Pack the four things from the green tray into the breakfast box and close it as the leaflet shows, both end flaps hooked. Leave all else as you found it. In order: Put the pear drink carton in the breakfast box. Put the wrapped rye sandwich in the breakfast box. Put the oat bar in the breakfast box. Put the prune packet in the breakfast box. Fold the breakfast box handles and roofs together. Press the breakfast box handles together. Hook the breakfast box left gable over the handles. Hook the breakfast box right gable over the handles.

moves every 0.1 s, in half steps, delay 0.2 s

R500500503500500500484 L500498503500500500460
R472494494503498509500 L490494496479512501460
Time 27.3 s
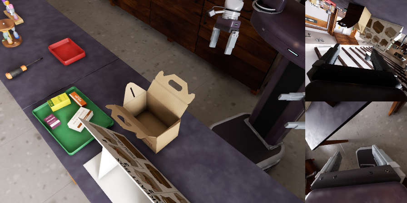C549 R576658461482590460459530586094e598539490 L616659379400508503499525403094e678591352

R425486480507496521500 L475488485446528502460
R392480471508494531500 L464486477424540504460
R382480469509492533500 L459486475416544505460
R382478469511494531500 L462484475416546508477
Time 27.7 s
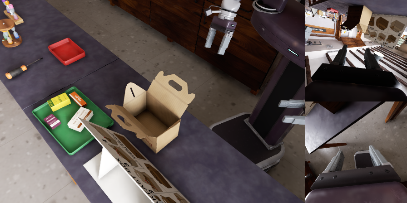C549 R566657459474589462455524586078e598539489 L612657377401509514486500401038e673588352

R383476471509498530500 L465484475418546510500
R385476472508502526500 L467486474419546514500
R385476472509506521500 L467486474420548518500
R386478471511512514500 L467486474422550520500
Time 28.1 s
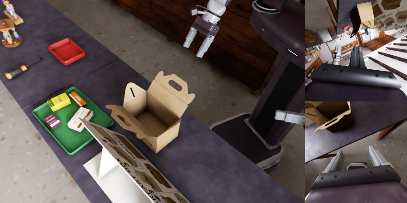C549 R541653452457584467449508586078e597543487 L604654371410520538457445428000e659576354

R390476472508520506500e485558484 L467486474423550521500e476480509
R394476477504530499500e460544472 L468488472423550524500e479486507
R397480479503536492500 L467488471425552525500
R417484483502534490500 L465486470427554525500
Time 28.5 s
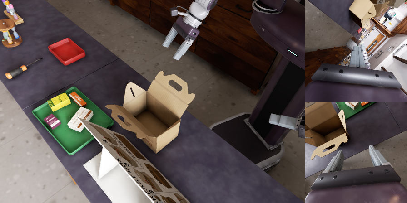C549 R519648445449583477458499591078e594553483 L597652365423535554452413488000e651569358

R444488490500528492500 L467486468429556527500
R472490497500518494500 L470486468430556528500
R490494501 L470486468431558530500
L468486470433560531500
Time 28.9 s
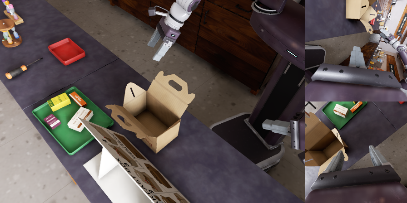C549 R503646441451587489478500598078e584559477 L590649358438552559476417550000e644565361

L465486467434560530500
L465488464436560531500
L465488464437560530500
L470488468443556527500
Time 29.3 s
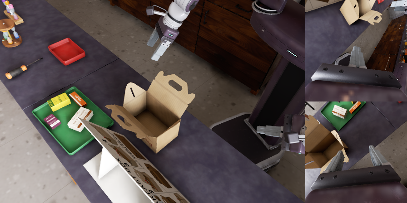C549 R503646441451587490480500598078e582560476 L582647350450568553522450584000e638563364

L474488473450548523500
L481490480463536516500
L488492487476524512500
L492494494487514507500
